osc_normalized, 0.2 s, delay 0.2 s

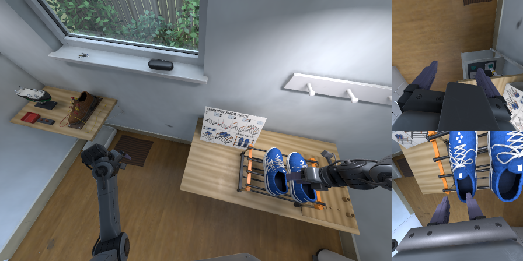R 242 -445 1182, 9 23 -97, -33 -91 -25, 40. L 420 379 1070, 0 0 -100, 78 -62 0, 94. Base. Camera 222 -7 1791, 45 -5 -89, -12 -99 0

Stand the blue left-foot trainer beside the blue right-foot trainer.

done
